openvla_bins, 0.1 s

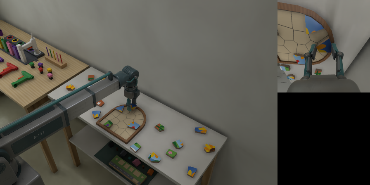R -40 74 1532, 2 75 66, 48 -59 65, 46. Base. Camera 1116, -2 -75 -66

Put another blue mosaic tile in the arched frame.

128 128 128 128 128 128 112 128 128 128
